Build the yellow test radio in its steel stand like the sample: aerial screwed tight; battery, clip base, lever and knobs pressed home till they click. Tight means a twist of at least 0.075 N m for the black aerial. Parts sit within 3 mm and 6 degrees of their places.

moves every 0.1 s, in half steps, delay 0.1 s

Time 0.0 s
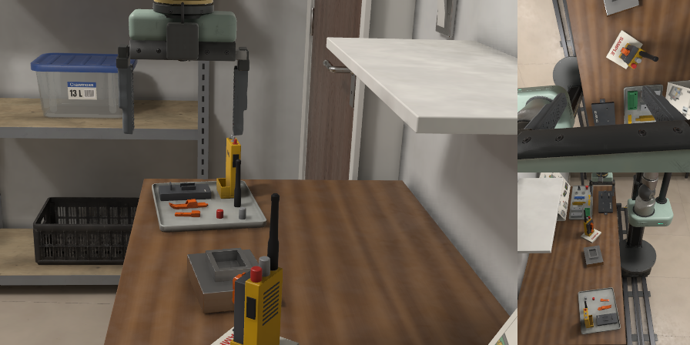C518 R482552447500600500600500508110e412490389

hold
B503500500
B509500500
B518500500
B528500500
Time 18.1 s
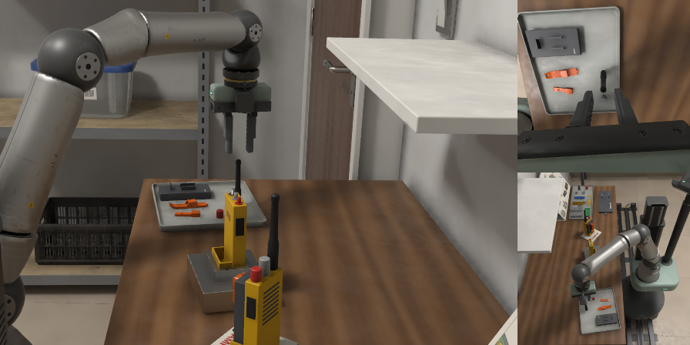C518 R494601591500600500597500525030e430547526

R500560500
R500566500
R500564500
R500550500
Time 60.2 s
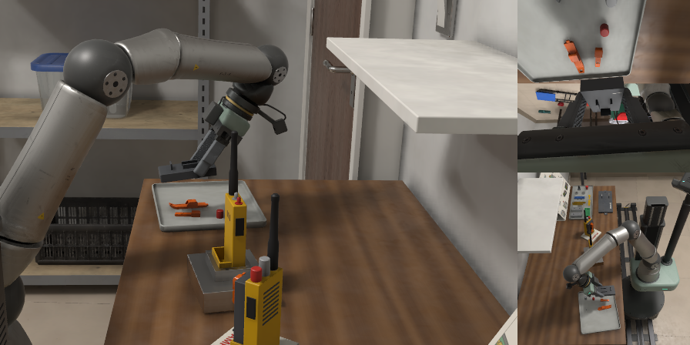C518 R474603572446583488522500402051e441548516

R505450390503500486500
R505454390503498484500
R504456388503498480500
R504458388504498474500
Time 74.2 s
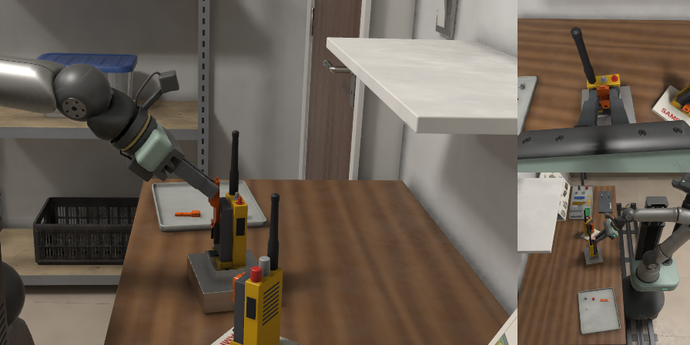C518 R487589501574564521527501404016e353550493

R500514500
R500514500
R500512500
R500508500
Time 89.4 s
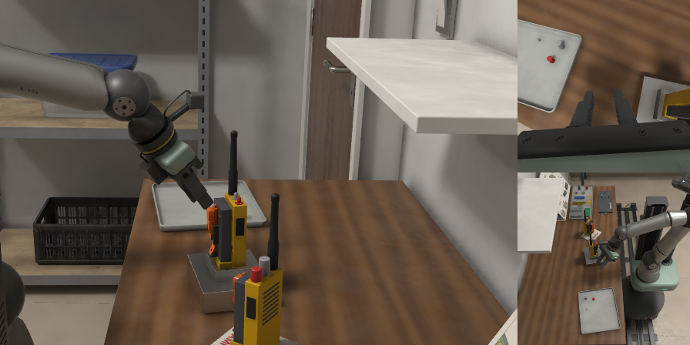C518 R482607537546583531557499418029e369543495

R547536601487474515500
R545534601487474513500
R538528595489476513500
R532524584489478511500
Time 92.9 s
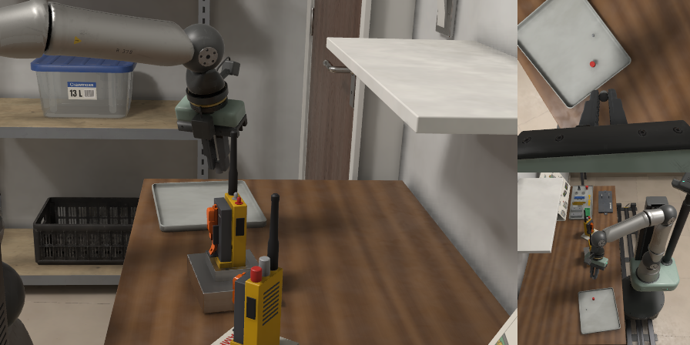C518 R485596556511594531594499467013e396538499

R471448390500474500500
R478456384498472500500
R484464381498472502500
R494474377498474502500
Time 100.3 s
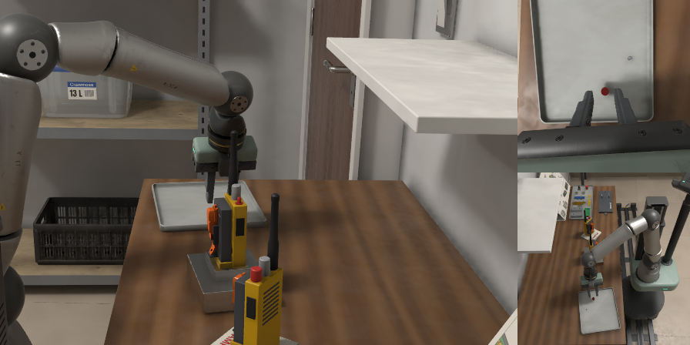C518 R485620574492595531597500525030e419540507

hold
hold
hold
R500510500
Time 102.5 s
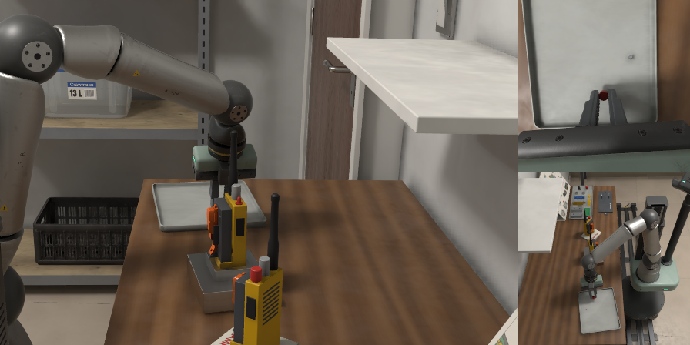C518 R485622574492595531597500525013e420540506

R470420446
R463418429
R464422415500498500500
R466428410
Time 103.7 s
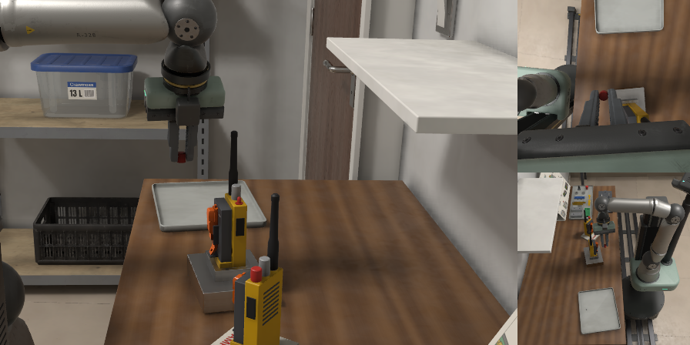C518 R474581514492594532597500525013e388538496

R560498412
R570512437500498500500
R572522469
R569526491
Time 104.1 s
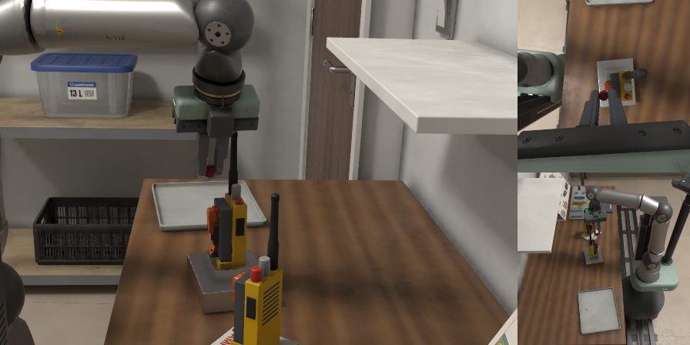C518 R486581498491594532596500527013e403538496

R546524503
R522518505
R506510504
R504506502
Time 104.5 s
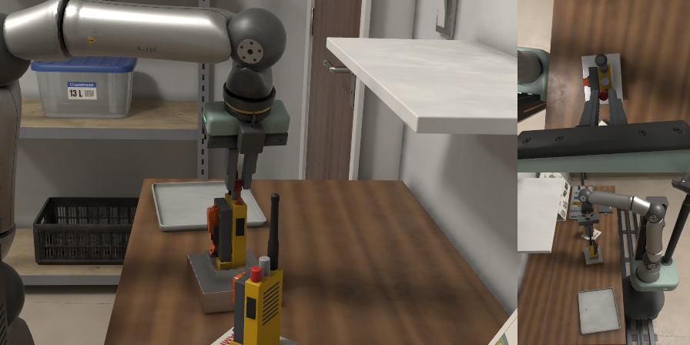C518 R496586498491594532596500527013e412538496

R502504502
hold
hold
R500500500
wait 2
R500504500
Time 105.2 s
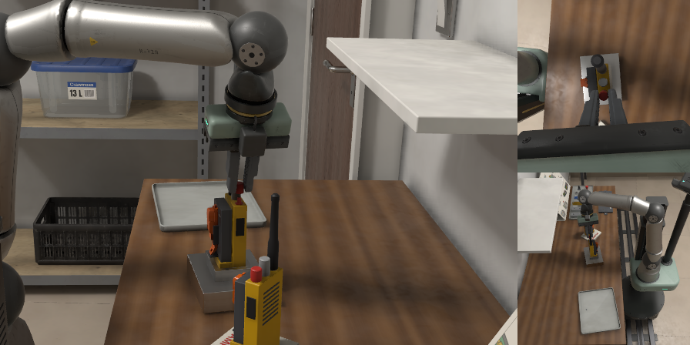C518 R496587498491594532596500527013e413538496

R500506500
R500506500
R500506500
R500508500
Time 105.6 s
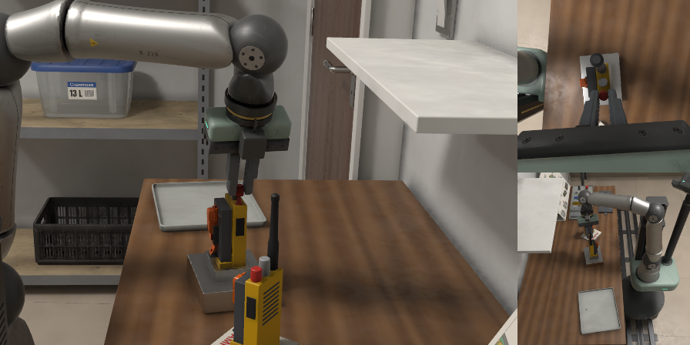C518 R496588498491594532596500527013e413538496

R500508500
R500510500
R500514500
R500516500498500500500
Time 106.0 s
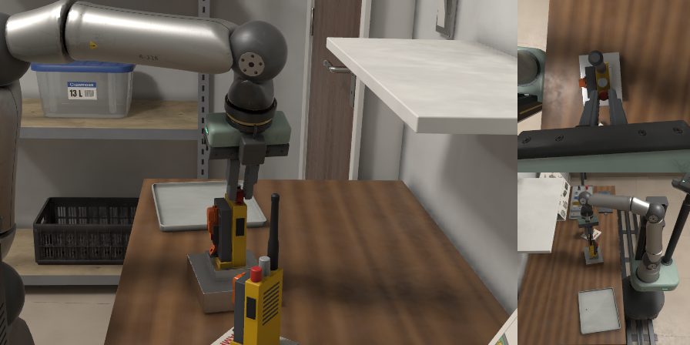C518 R496590498491594532596500527013e413538496

R500516500
R500522500498500500500
R500528500
R500528500
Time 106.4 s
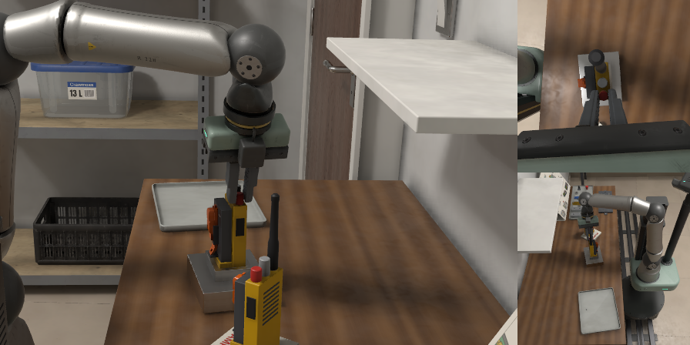C518 R496591498493595532596499527013e412538496

R500526500
R500520500
R500510500
R500502500498500502500
R500496500500500502500
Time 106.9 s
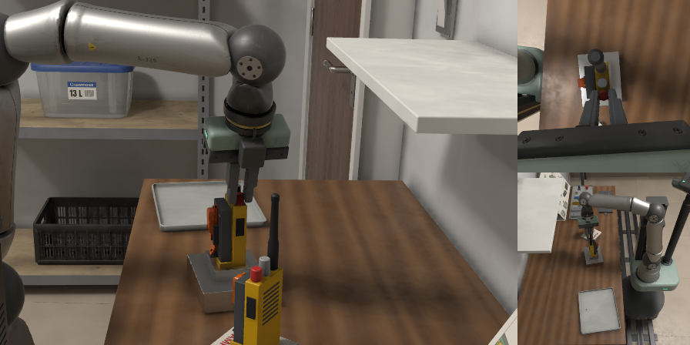C518 R496591498492595532596499527013e412538496

R500494500
hold
hold
hold
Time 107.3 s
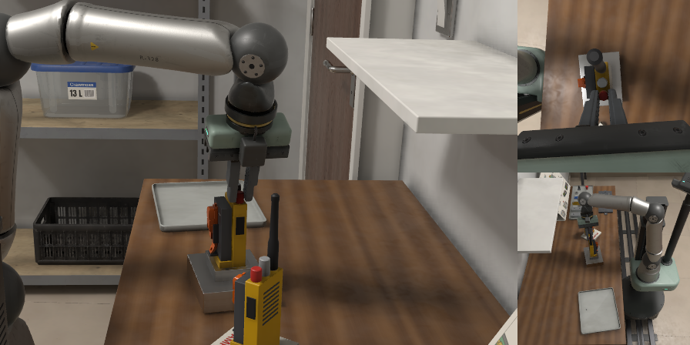C518 R497590498491595531596500527013e413538496

R500500500
R500504500500500500512
hold
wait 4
R500486494
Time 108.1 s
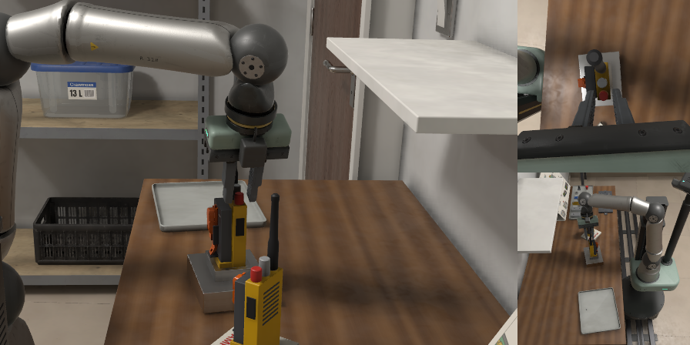C518 R497590498491595531596500527025e413538496

R499470490
R481460485498500500500
R457456481494500498500
R433460479492500497500
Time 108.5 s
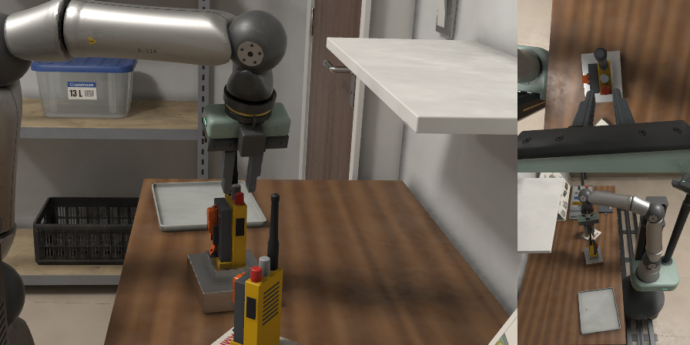C518 R495585496491595531596500527025e412538496

R421472483488500497500
R415480482486500497500e411502506
R415484484486500497500
R433488487488500497500
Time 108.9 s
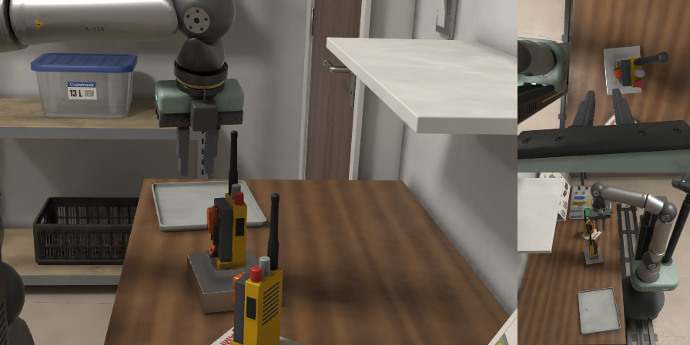C518 R479578492494597523596500526025e395538496

R452490493492498499500
R476494494
hold
hold
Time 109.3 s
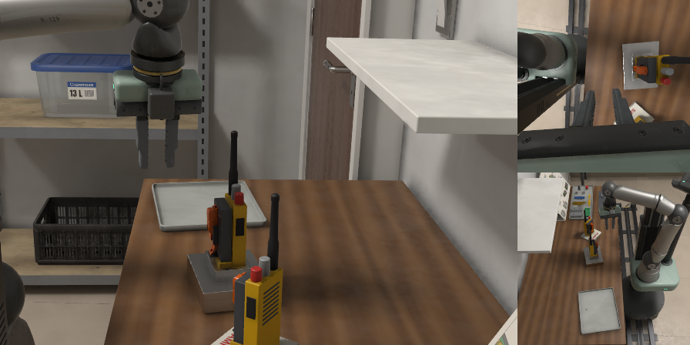C518 R467576490495598517596500527025e384539496

hold
hold
hold
hold
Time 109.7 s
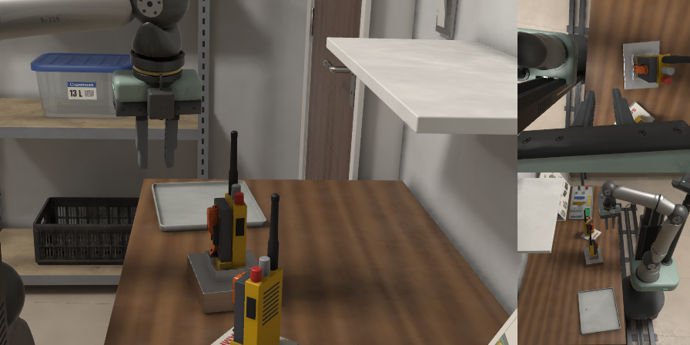C518 R468576490495598517596500527025e384539496

hold
hold
hold
hold
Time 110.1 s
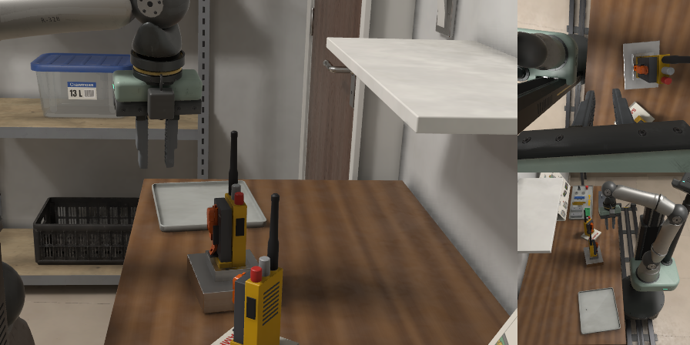C518 R468576490495598517596500527025e384539496

done
